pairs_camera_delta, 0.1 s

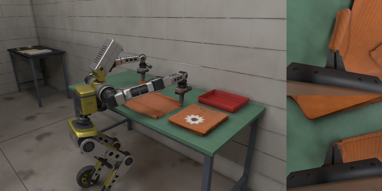R 293 48 1693, 2 93 36, -72 27 -64, 3. L 0 -148 2082, 2 93 36, -72 27 -64, 3. Base. Camera 1506, -2 -93 -36

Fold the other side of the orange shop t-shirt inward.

R: position x=-3 y=-5 z=-4 grip=-2 | L: position x=-14 y=-15 z=-18 rotation rx=-0.1 ry=-0.1 rz=+0.1 grip=-1 | base forward=+0 left=+0 turn_left=+0.0
